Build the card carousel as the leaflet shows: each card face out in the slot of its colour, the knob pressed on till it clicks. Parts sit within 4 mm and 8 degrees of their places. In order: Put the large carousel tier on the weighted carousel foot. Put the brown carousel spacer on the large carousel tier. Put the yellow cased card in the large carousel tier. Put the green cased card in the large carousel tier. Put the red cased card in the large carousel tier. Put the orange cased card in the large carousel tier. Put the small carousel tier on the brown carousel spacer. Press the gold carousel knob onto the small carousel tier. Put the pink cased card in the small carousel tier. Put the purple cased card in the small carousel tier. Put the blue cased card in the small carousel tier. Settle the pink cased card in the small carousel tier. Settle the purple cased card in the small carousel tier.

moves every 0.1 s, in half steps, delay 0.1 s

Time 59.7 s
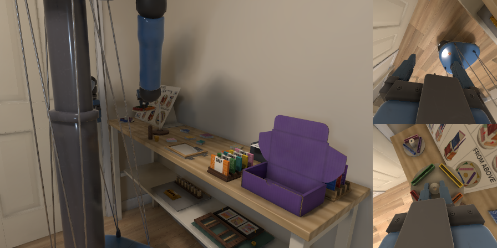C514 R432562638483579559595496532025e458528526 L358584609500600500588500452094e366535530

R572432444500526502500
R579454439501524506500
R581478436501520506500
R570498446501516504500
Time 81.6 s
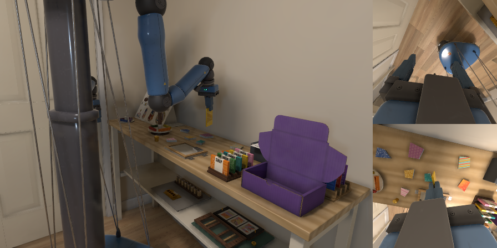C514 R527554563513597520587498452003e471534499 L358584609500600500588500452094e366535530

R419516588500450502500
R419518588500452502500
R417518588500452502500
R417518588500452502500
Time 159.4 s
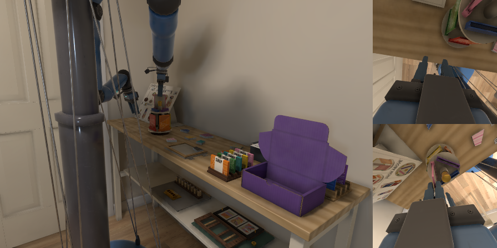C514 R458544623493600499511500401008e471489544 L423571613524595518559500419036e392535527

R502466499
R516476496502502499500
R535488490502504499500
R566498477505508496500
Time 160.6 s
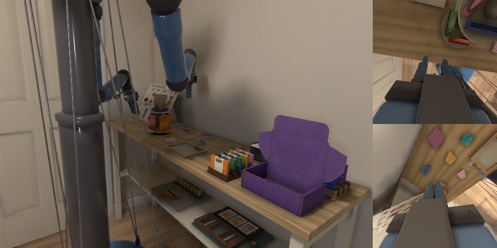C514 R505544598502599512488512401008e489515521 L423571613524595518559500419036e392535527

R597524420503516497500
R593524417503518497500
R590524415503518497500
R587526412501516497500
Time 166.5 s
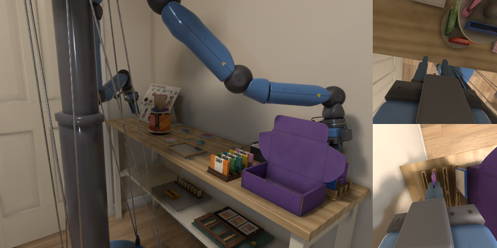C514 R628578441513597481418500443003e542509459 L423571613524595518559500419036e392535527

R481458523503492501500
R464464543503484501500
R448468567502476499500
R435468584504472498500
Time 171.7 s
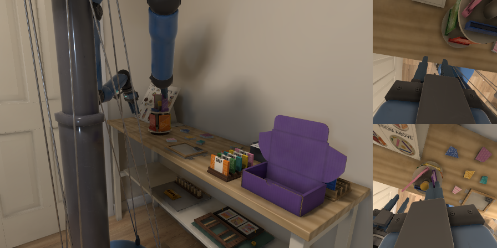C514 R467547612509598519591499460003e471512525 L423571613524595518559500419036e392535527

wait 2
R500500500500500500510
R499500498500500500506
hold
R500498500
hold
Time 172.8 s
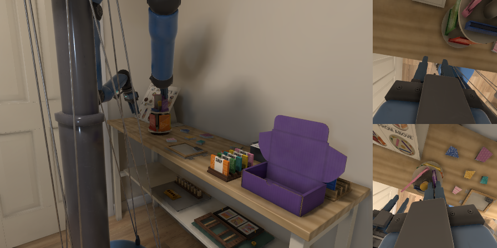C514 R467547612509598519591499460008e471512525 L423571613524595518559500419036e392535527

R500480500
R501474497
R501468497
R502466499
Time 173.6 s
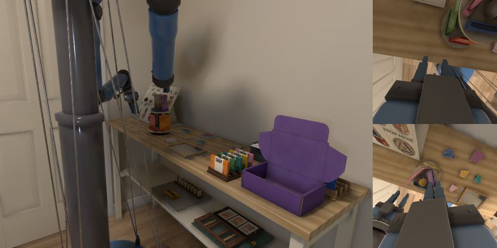C514 R471537609509598520592500462008e472512525 L423571613524595518559500419036e392535527

R588510431504488498500
R591514427504486498500
R591516427504484498500
R591516427503484497500
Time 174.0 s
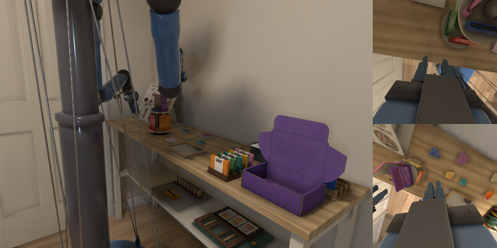C514 R491540594507597524596500471008e481521512 L423571613524595518559500419036e392535527

R588518426501486497500
R587520424501486497500
R587522424501484497500
R587520422501484497500
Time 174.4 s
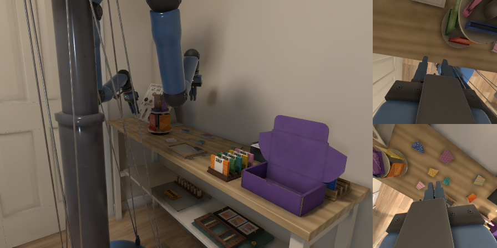C514 R511544577506596527599499483008e487528497 L423571613524595518559500419036e392535527

R586520421501486497500
R584522421501486497500
R583522419498486496500
R583522418498486496500
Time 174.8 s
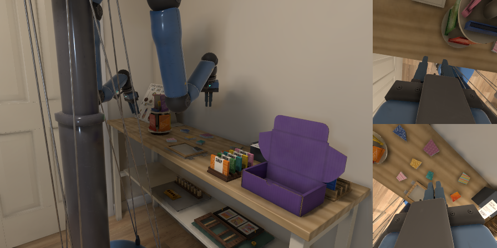C514 R530549559504596528600497495008e490532485 L423571613524595518559500419036e392535527

R581522418499484498500
R580522417499484498500
R579522415497484497500
R578522413497486497500
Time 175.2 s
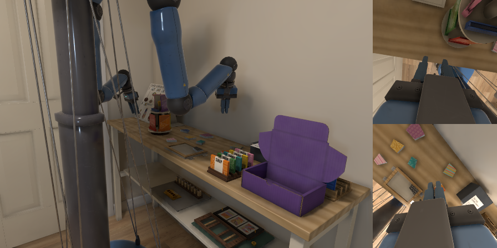C514 R548554541502596528600496507008e492533478 L423571613524595518559500419036e392535527

R576522412497486499500
R575520410497484497500
R574520408495484498500
R572520407496486500500
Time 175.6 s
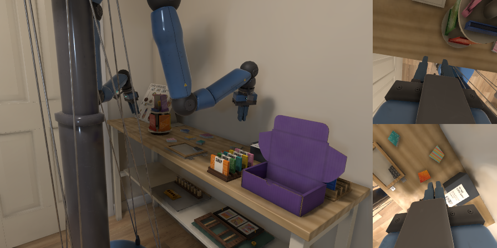C514 R565559521499596527598495519008e497532474 L423571613524595518559500419036e392535527

R572520407496486500500
R571518405495484498500
R570516403493484499500
R567516400494486500500
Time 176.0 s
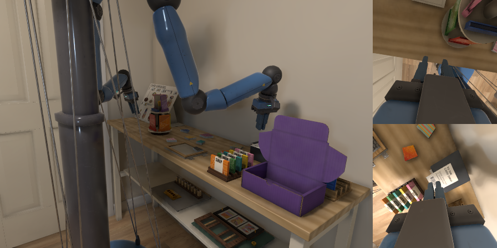C514 R580563499497597524595496531008e506530471 L423571613524595518559500419036e392535527

R564516399494486500500
R561514398494486500500
R560514399494486500500
R559512397491486499500
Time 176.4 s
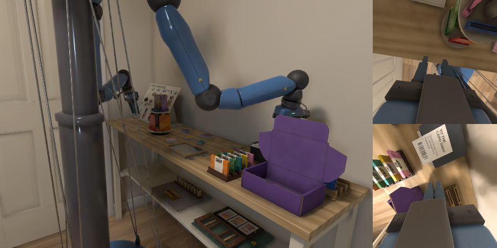C514 R594567477493598520591498541008e518526466 L423571613524595518559500419036e392535527

R557510394492486501500
R555510392494486500500
R550510392492486501500
R545508394492488501500
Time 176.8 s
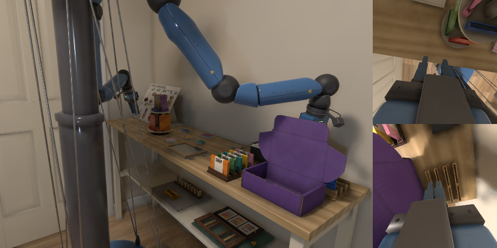C514 R606570453490598515586501551008e532517458 L423571613524595518559500419036e392535527

R537504408494490500500
R527504430494492500500
R514502457496494502500
R507502480
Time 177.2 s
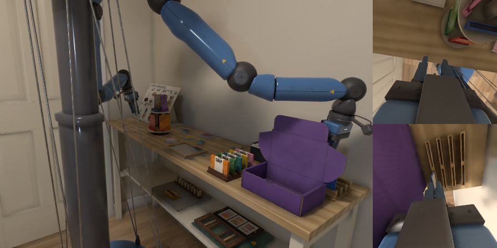C514 R613571434487599510582505557008e543506449 L423571613524595518559500419036e392535527

R504500494
hold
hold
hold
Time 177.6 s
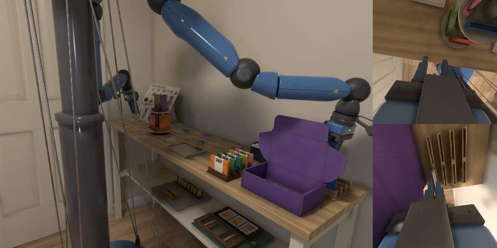C514 R614571433487599510582505557008e545503448 L423571613524595518559500419036e392535527

R500500500500500500516
hold
hold
hold
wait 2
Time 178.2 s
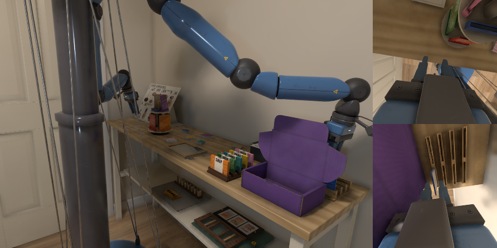C514 R614572433487599510582505557024e545503448 L423571613524595518559500419036e392535527

R500502500
R501510497
R500518496497500499500
R500526496
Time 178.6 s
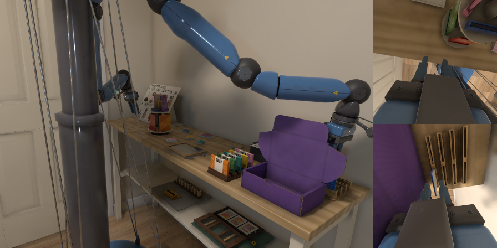C514 R614573433487599509582505557024e545503447 L423571613524595518559500419036e392535527

R499534498
R499530498
R500524500
R500512500
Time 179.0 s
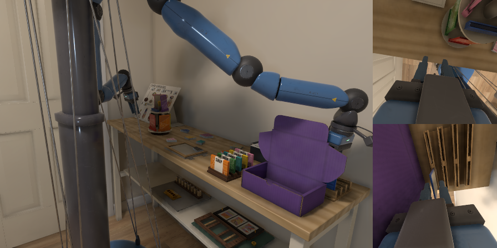C514 R614580432487599509582506557024e547501447 L423571613524595518559500419036e392535527

hold
R500500500
hold
hold
R500498500500500500476
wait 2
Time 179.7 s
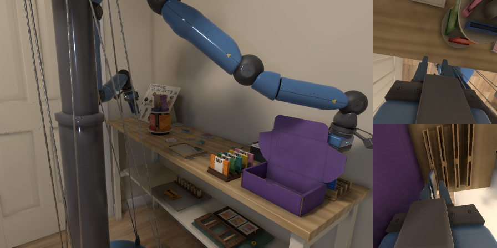C514 R614581432487599508582505557024e547501447 L423571613524595518559500419036e392535527

hold
hold
hold
R500498500
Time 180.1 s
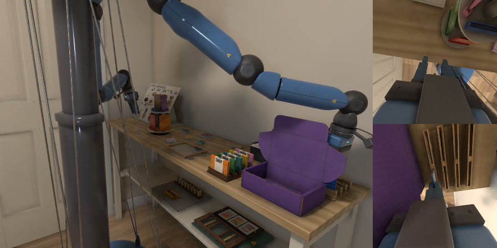C514 R614581432487599509582505557003e547501447 L423571613524595518559500419036e392535527

R500490500
R500476500
R501462502
R501454508502500499500
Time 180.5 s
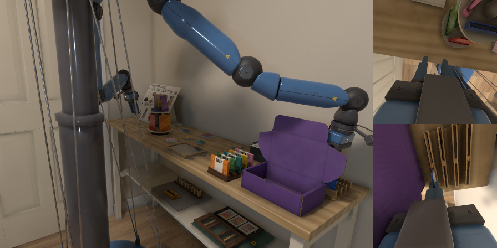C514 R614577432487599508582505557003e546502447 L423571613524595518559500419036e392535527

R503460533506500498500
R502470562510500498500
R494472589514498496500
R483472609517500495500
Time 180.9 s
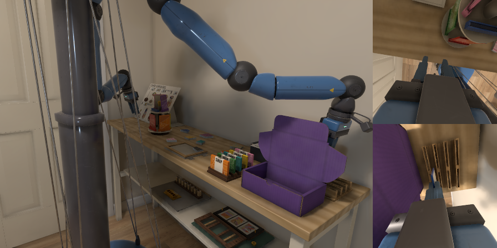C514 R615569442489599514582501558003e544506450 L423571613524595518559500419036e392535527

R470474615520500496500
R458474611520500496500
R447476607520500496500
R441478603520500496500
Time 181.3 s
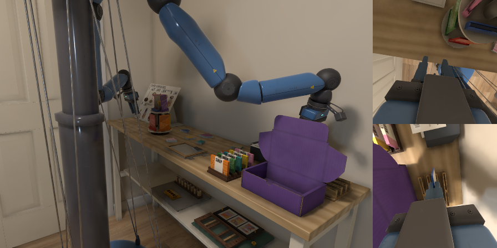C514 R607563467494596527581490557003e534516459 L423571613524595518559500419036e392535527

R433480600518500497500
R428482597516500496500
R424482593514500496500
R420482588514498498500
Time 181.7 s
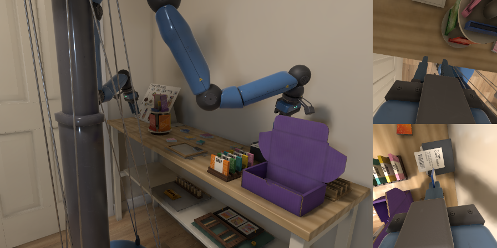C514 R592559489497592538581480555003e519525465 L423571613524595518559500419036e392535527

R416484585513498499500
R413486582510500498500
R411486578510500498500
R408486575508500499500
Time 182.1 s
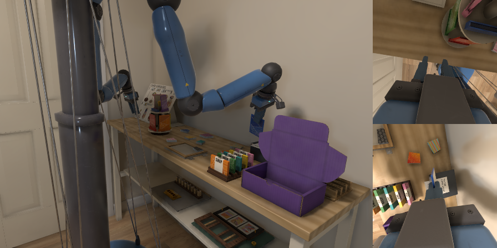C514 R573555507499589545580474554003e503531469 L423571613524595518559500419036e392535527

R407486574506500500500
R407486572
R407488572
R406488570502500499500
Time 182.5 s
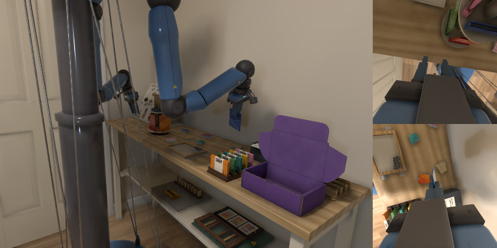C514 R553552524500588548580471553003e487534468 L423571613524595518559500419036e392535527

R405488568
R405488568
R405490568498500501500
R404490566496500502500
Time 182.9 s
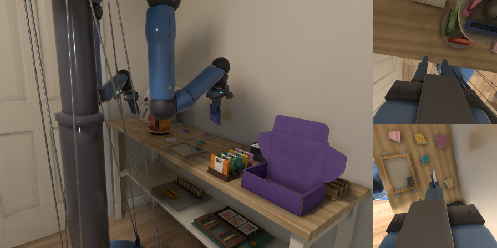C514 R531550539500588548580471553003e478535465 L423571613524595518559500419036e392535527

R404490566494498502500
R403490569494498502500
R404490571494500502500
R406490570493500503500
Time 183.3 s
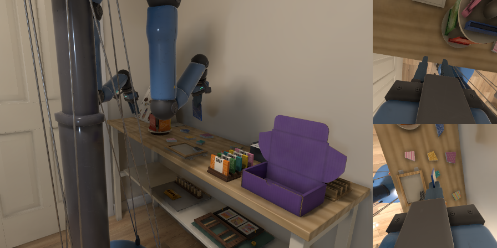C514 R510547553499590544580474555003e479535465 L423571613524595518559500419036e392535527

R406490570491500504500
R407490572489500505500
R408490575488500503500
R409488577486500504500
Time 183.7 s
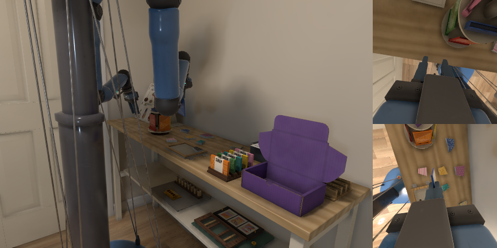C514 R489545569497593537580480556003e481534478 L423571613524595518559500419036e392535527

R411488578486500504500
R414490579484500504500
R417490581484498504500
R423488585484498504500
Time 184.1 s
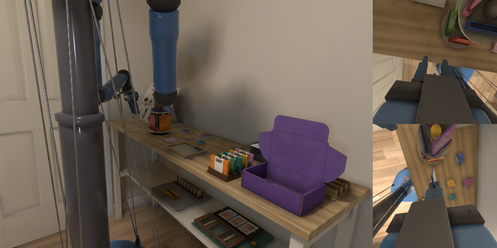C514 R469543586495597525581489558003e477528500 L423571613524595518559500419036e392535527

R431490588484500504500
R441494586484500504500
R457498572489500505500
R473504555493500503500
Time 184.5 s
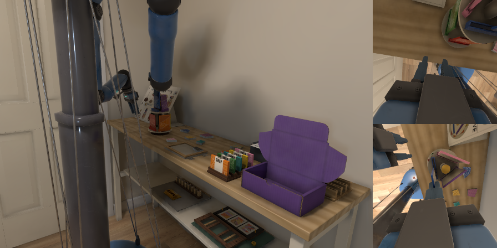C514 R455542605492599513581498559003e471515521 L423571613524595518559500419036e392535527

R489508531
R500508511
R503504501
hold
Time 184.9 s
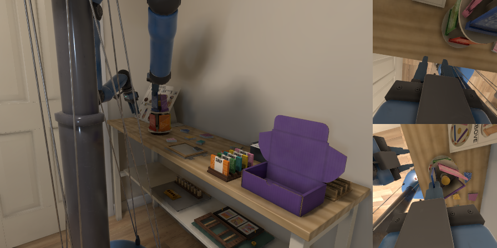C514 R452543611491599511581501559003e469508529 L423571613524595518559500419036e392535527

hold
hold
hold
hold
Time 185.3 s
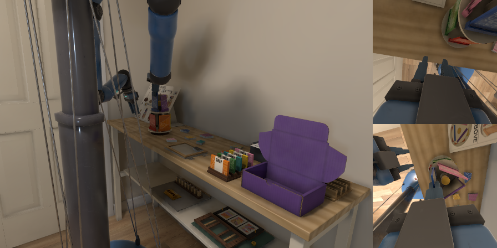C514 R452543611491599511581500559003e469508528 L423571613524595518559500419036e392535527

hold
R502498499
hold
hold
hold
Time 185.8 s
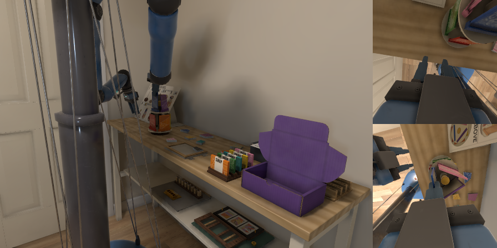C514 R453543611491599511581500559003e469508529 L423571613524595518559500419036e392535527

R498504501
R497508499500502500500
R497510499
R500514500
R500518500
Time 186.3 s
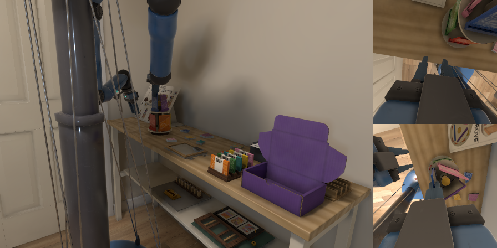C514 R452545611491599511581500558003e469509528 L423571613524595518559500419036e392535527

R499522498
R500522500
R500522500
hold
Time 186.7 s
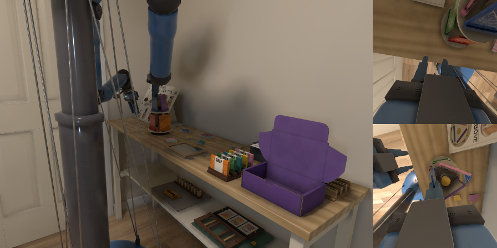C514 R452545610491599513581500558003e469509528 L423571613524595518559501419036e392535527

hold
R500510500
R500496500
R500486500
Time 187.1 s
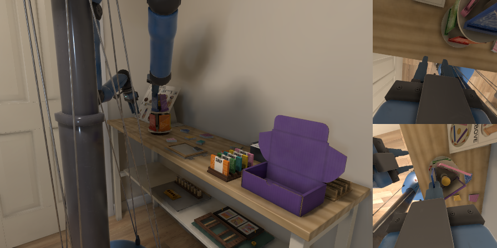C514 R452545611491599512581500558003e469509528 L423571613524595518559500419036e392535527

R500480500
R499484498
hold
hold
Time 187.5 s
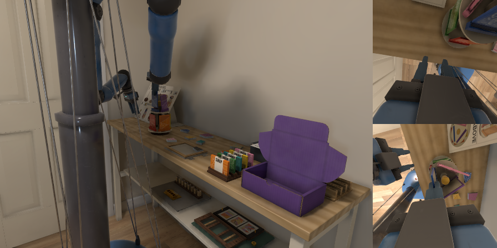C514 R452542611492599511581500558003e469508529 L423571613524595518559500419036e392535527

hold
R504504498
R507508495499500498500
R504510494
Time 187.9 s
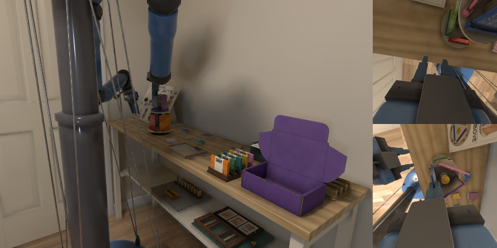C514 R453542610492599511581500558003e469508529 L423571613524595518559500419036e392535527

R501512497
R499514498
R499516498
R500516500
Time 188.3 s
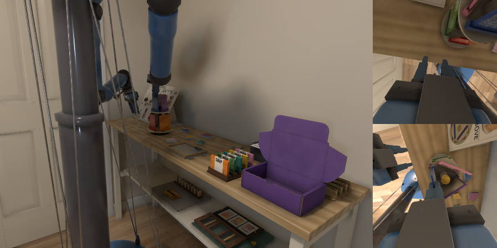C514 R453545610492599511581500558003e469509528 L423571613524595518559500419036e392535527

R500514500
R500508500
hold
hold
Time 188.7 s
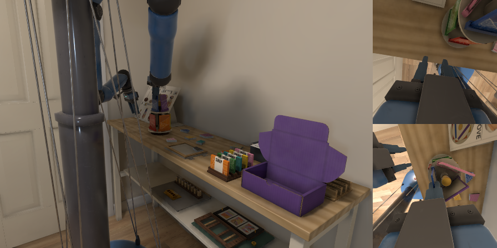C514 R453548610492599511581500558003e469510527 L423571613524595518559500419036e392535527

R500500500500500500510
R500500500500500500506
hold
hold
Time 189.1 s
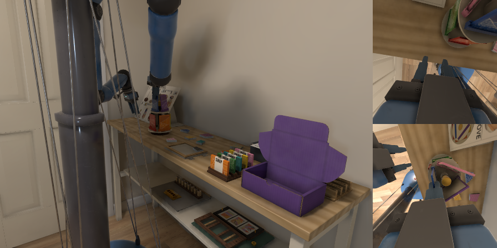C514 R453548610492599511581500558003e469510527 L423571613524595518559500419036e392535527

hold
hold
R500498500
R500494500
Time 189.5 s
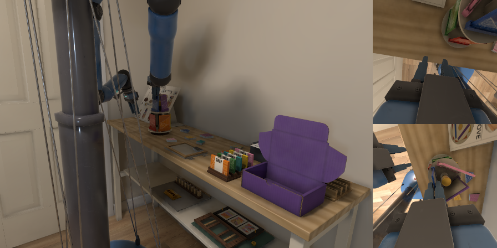C514 R453548610492599511581500558008e469510527 L423571613524595518559500419036e392535527

R500488500
R500480500
R499472498
R499468498
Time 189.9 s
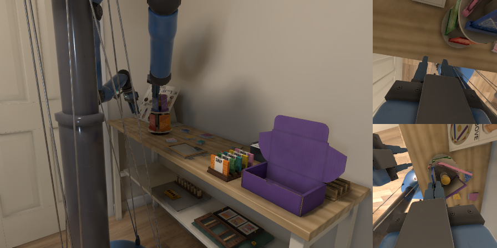C514 R453545610492599511581500558008e469509528 L423571613524595518559500419036e392535527

R502464499500502500500
R507464501500514500500
R514470503503532501500
R526476504504554500500
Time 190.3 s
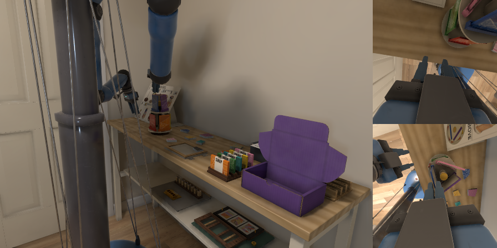C514 R454537610493599512586500552008e469508529 L423571613524595518559500419036e392535527

R535482507504572500500
R538490508507578501500
R537500506507578501500
R536512504506574500500
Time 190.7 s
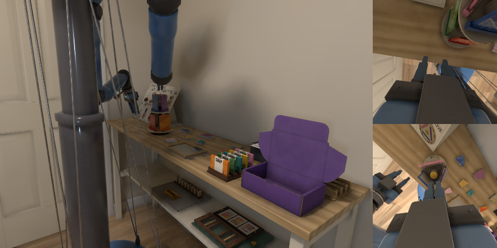C514 R461534611500598518600500500008e470509528 L423571613524595518559500419036e392535527

R532520504506566500500
R520522502504544498500
R509516501502520499500
R502508499
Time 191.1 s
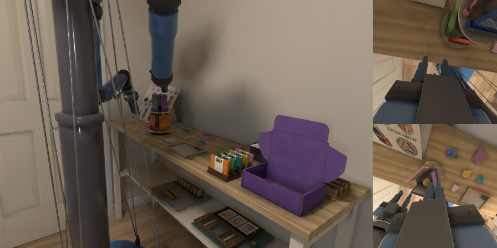C514 R467538612509598520592500460008e471510527 L423571613524595518559500419036e392535527

hold
hold
hold
hold
R496498506499504503515
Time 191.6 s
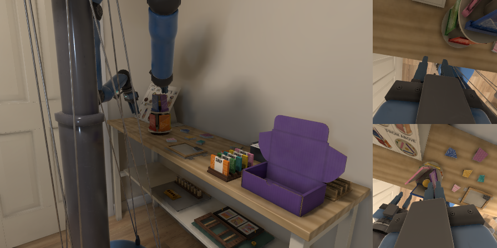C514 R467539612509598520591500459008e471511526 L423571613524595518559500419036e392535527

R492496512496510506500
R490492517493530514500
R487490521490552522500
R483490522487562521500
